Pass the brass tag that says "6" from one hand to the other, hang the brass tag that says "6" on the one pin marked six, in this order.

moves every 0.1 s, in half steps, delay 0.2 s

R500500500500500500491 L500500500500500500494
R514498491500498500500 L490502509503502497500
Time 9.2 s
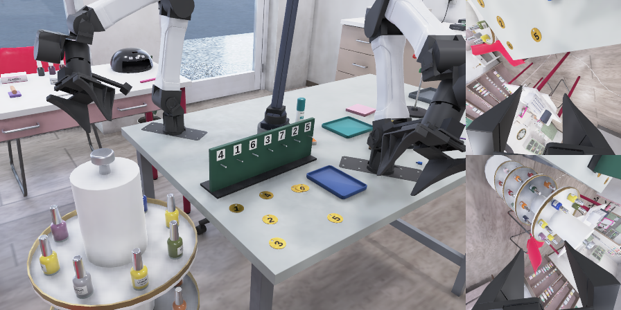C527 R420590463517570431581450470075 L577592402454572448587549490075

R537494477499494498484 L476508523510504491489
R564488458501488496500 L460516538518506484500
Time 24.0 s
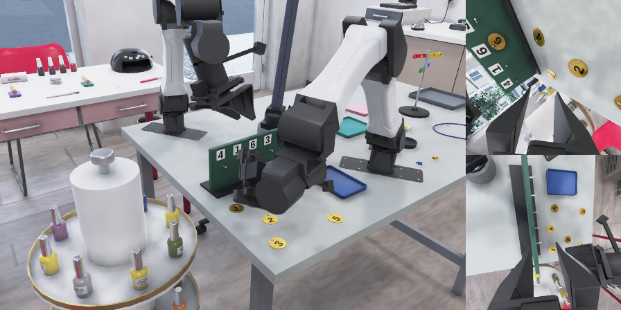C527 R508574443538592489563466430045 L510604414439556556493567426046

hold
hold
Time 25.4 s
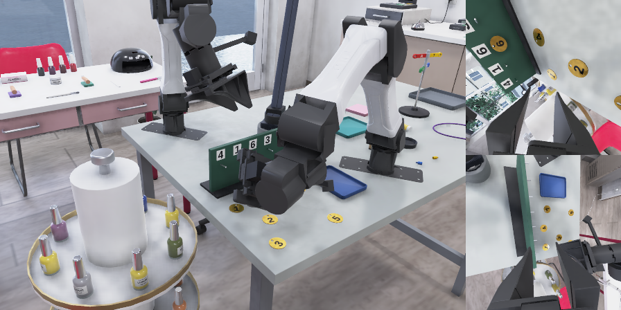C527 R507570444542589483561458433045 L510604414439556556493567426046

hold
hold
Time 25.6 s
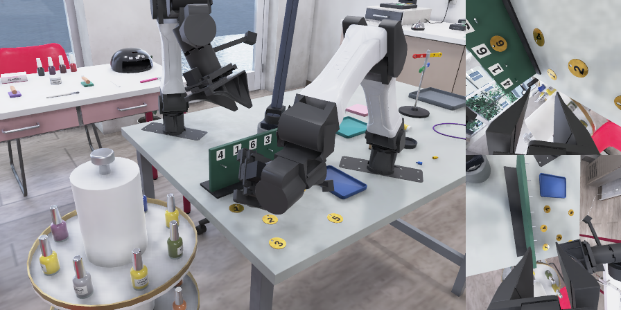C527 R507570444542589483561458433045 L510604414439556556493567426046

hold
hold
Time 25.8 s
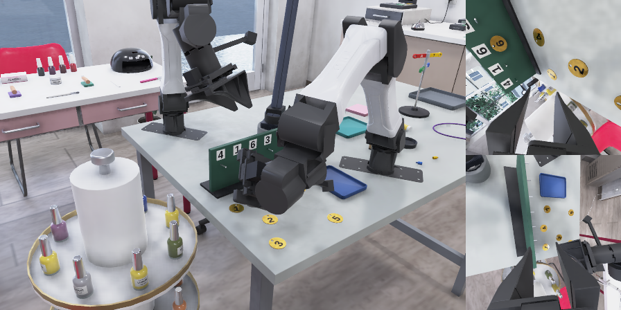C527 R507570444542589483561458433045 L510604414439556556493567426046

hold
hold
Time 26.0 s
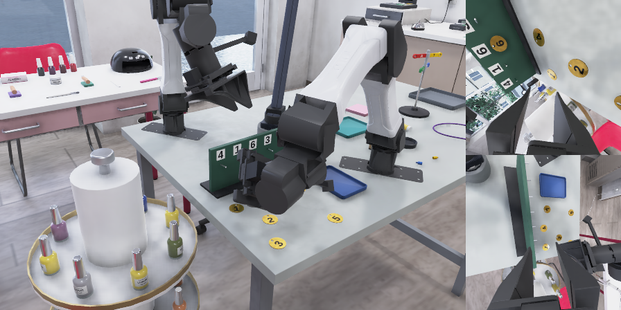C527 R507570444542589483561458433045 L510604414439556556493567426046

hold
hold
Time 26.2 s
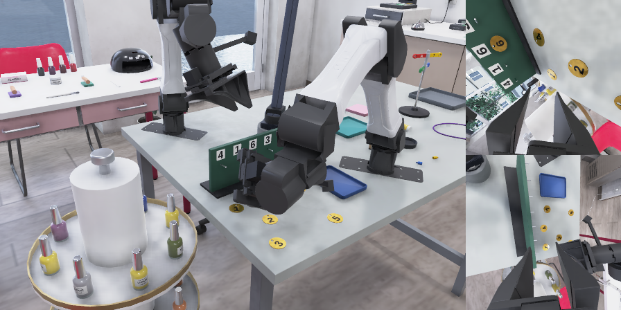C527 R507570444542589483561458433045 L510604414439556556493567426046

done
